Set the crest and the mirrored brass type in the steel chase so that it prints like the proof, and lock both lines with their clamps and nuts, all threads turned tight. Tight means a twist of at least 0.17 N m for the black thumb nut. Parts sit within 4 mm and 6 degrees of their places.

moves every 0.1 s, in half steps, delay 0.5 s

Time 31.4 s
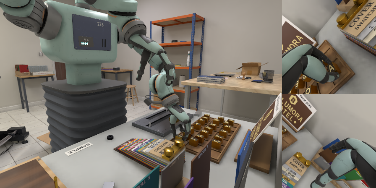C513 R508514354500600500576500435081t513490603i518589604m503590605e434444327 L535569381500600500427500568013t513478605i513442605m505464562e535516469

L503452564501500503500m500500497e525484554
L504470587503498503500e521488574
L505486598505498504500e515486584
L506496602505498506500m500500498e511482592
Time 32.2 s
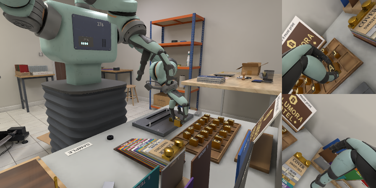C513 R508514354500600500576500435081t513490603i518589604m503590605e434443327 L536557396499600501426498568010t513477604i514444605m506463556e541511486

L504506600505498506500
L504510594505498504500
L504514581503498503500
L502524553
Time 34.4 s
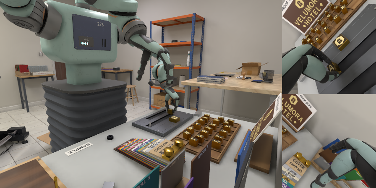C513 R509514354500600500576500435081t513490603i518589604m503590605e434444327 L539566444491599508424488564011t513477604i514444605m506462553e537496526

L497502503490500491500
L496502505492500491500
L499502504496500492500t502486496i501512497m500500499
L501500504
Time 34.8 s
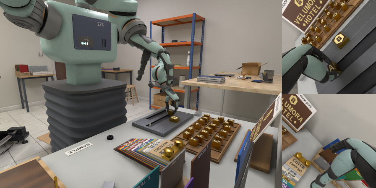C513 R509514354500600500576500435081t513490603i518589604m503590605e434444327 L539567444493599508424489564011t513477604i514444605m506462553e537496526

L501498504498500499500
hold
L497496501
hold
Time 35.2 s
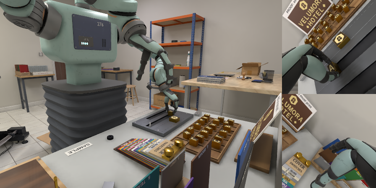C513 R508514354500600500576500435081t513490603i518589604m503590605e434444327 L539568445499600502423498564011t513477605i514444605m506462553e534498528

Lt501488496i501511497
Lt501491498i501508498
Lt500497499i500503499
Lt500501500i500499500
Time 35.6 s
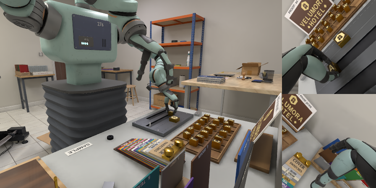C513 R508514354500600500576500435081t513490603i518589604m503590605e434444327 L539569446500600501423500564011t514477605i513444605m506462552e533498529

Lt500501500i500499500
Lt500502500i500498500
Lt500502500i500498500
Lt500503500i500497500
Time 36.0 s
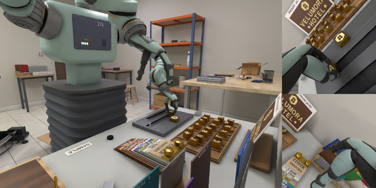C513 R509514354500600500576500435081t513490603i518589604m503590605e434444327 L539569446500600501423500564011t514477604i513444605m506462552e533498529

Li500498500m500500502
L498492499t499502500m500501505
L501470496m500502506
L510450488m500501506
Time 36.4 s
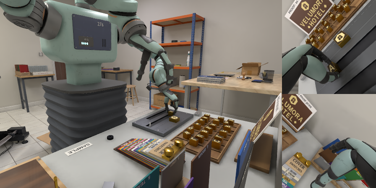C513 R509514354500600500576500435081t513490603i518589604m503590605e434444327 L539569446500600501423500564014t514479605i513442605m506462552e533498529

L536452465500502500500m500500505
L562466442
L575480429500502500500m500499502
L578488426e535504435
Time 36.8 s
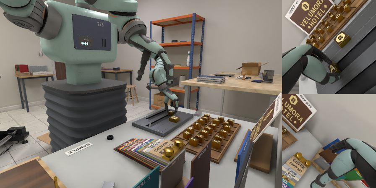C513 R509514354500600500576500435081t513490603i518589604m503590605e434444327 L540566445500600501423500564017t513482605i513439605m506464557e534496529

L578492426498504499500m500500501
L578492426
L577494428499502497500
L575496429499502497500
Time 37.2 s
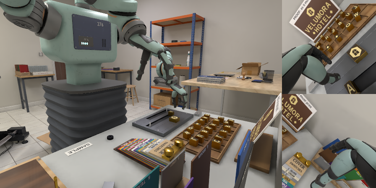C513 R509514354500600500576500435081t513490603i518589604m503590605e434444327 L552559434500600501424499565018t513482605i513439605m506464561e540495521

L572496430498502499500
L569496434498502499500
L557496446
L539496462499502497500
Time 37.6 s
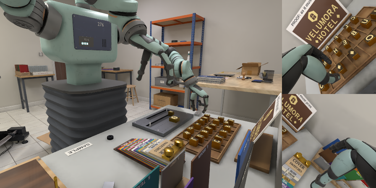C513 R509514354500600500576500435081t513490603i518589604m503590605e434443327 L570558418500600501426499567018t513482605i513439605m506464562e547496506

L518498483
L503498497
hold
hold
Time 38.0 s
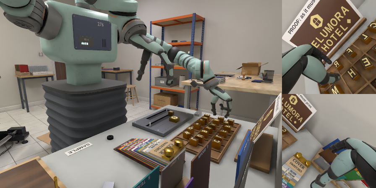C513 R509514354500600500576500435081t513490603i518589604m503590605e434443327 L585558403499600500427499568018t513482605i513439605m506464562e549496490

hold
hold
L497498501
hold
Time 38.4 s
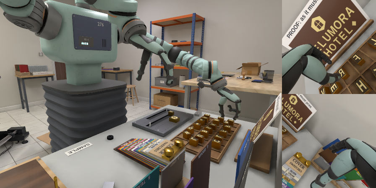C513 R508514354500600500576500435081t513490603i518589604m503590605e434443327 L588558401500600500427500568018t513482605i513439605m506464562e549497486

hold
L497510501
L499526502500498500500
L499534502
L498536499
L498532499
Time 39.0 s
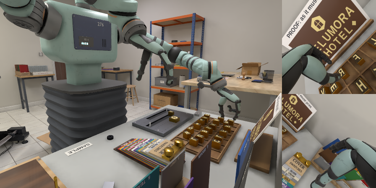C513 R508514354500600500576500435081t513490603i518589604m503590605e434443327 L588558401500600500427500568018t513482605i513439605m506464562e549497487

L497524501
L497512501
hold
hold
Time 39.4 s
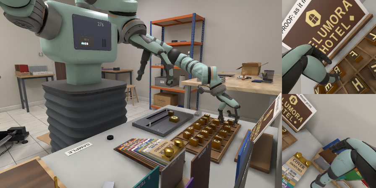C513 R509514354500600500576500435081t513490603i518589604m503590605e434443327 L588566401500600500426500568018t513482605i513439605m506464562e547500485

hold
hold
hold
L497494501e504492495
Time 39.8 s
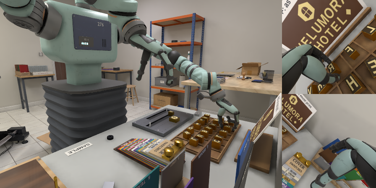C513 R508514354500600500576500435081t513490603i518589604m503590605e434443327 L588570401500600500426500568018t513482605i513439605m506464562e546502484

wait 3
Lt500495500i500505500
hold
Lt500495500i500505500
Lt500496499i501504499
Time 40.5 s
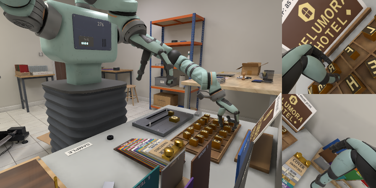C513 R508514354500600500576500435081t513490603i518589604m503590605e434443327 L588569401500600500426500568018t513482605i513439605m506464562e547501483

Lt500492498i501508498m500500498
Lt501487496i502513496m500500497
L498482499
L498456499t501487496i502513496m500500497
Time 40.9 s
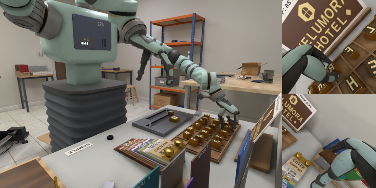C513 R509514354500600500576500435081t513490603i518589604m503590605e434443327 L588569401500600500426500568013t513479605i513442605m506464562e547501483

L484442512502498501500t501488497m500500497
L456444532
L434460549503500503500m500500497
L421478559505500506500
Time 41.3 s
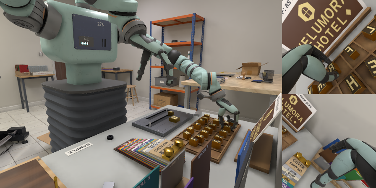C513 R509514354500600500576500435081t513490603i518589604m503590605e434443327 L588569401500600500426500568010t513477604i513444605m506464560e547501483

L417490564505498506500
L415498564m500500498
L416500562505500504500e489492555
L416500562505498506500e489488549
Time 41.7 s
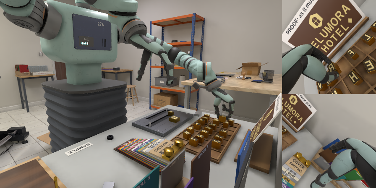C513 R509514354500600500576500435081t513490603i518589604m503590605e434443327 L582558405500600501426500567010t513477604i513444605m506464557e549497490

L415504564505498506500m500499499
L415504564505500506500
L418508562505500506500
L423512558505498504500
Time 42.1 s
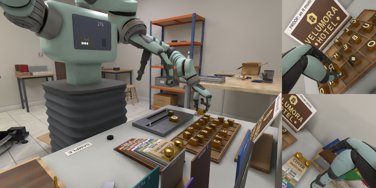C513 R508514354500600500576500435081t513490603i518589604m503590605e434444327 L562557421497600503426496567010t513477604i513444605m506463554e546495508

L440520544503498503500
L466532523
L485528508
L495512503502500501500
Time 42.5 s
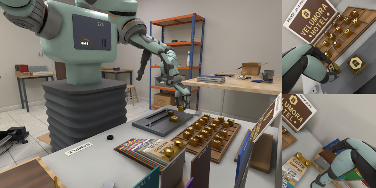C513 R508514354500600500576500435081t513490603i518589604m503590605e434443327 L544558435494600506425491566011t513477604i513444605m506463553e542494519

L497500501
hold
hold
L497500501500498500500
